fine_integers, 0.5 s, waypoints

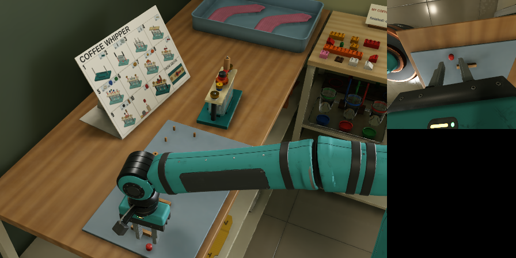R 629 -86 64, 0 0 -100, 97 -23 0, 34. Camera 458 527 980, 7 -74 -67, -100 -10 1
62896,-8642,6405,24572,19519,-42,3351

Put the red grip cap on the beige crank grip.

62874,-8691,5075,24591,19524,7,3351
